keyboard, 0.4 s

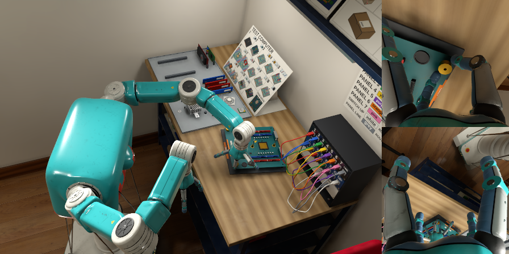R 24 1085 690, 0 100 -1, -18 1 98, 126, tips 0 -73 123, 72 0 123, 0 72 123, -72 0 123. L 269 1277 967, 0 100 1, -30 1 -95, 28, tips 0 21 123, 94 0 111, 0 -21 123, -94 0 111. Base. Camera 1326, 4 73 68, 100 -5 0

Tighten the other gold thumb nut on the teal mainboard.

L> s1 q51 index 2 0 -2 ring -1 0 -1
